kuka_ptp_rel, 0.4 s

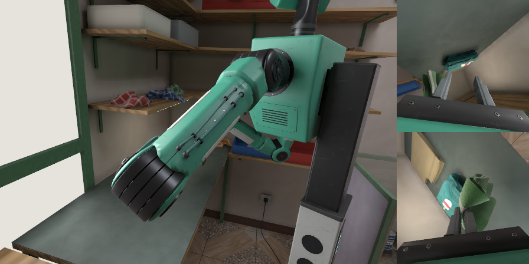R joints 12 6 -47 118 -21 -100 -40, 497 -43 1012, 63 -13 -77, -76 13 -64, 8. L joints -8 63 -41 125 -18 -21 28, 438 235 966, 74 -47 -48, 67 55 50, 46. Torso joints 824. Base. Camera -222 805 1387, 63 -72 -28, -74 -67 5

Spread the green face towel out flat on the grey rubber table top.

R: GRIP(6.5)
L: PTP_REL {A1 0.07, A2 -0.02, A3 -0.07, A4 0.02, A5 0.04, A6 -0.06, A7 -0.05}
SET_base({forward -5.1, left -4.8, turn_left 13.10})
